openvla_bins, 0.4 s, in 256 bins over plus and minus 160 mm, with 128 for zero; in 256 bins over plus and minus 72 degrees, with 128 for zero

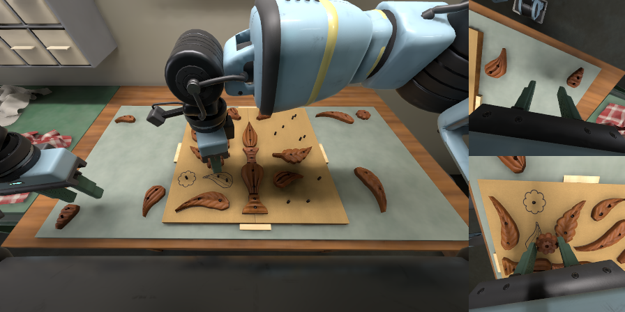R -47 8 373, 0 58 82, -25 -79 56, 42. L -316 80 325, 0 57 82, -99 13 -8, 44. Base. Head 0 55. Camera 386, 0 -57 -82

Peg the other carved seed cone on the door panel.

78 146 121 129 121 118 76 86 147 128 128 126 126 102 128 128 128 128 128
